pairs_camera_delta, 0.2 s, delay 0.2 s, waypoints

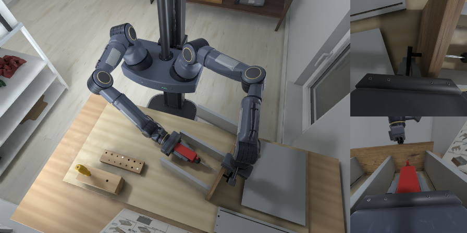R 61 179 951, 83 53 -20, -56 72 -42, 42. L 245 250 890, 1 55 83, -84 -45 31, 11. Base. Camera 988, -2 -51 -86

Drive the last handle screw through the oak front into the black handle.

R: position x=+1 y=-1 z=+0 rotation rx=+0.3 ry=-0.7 rz=-0.4 grip=-10 | L: position x=-3 y=-1 z=+1 rotation rx=+1.2 ry=-0.4 rz=+0.7 grip=-11 | base forward=+0 left=+0 turn_left=-0.1
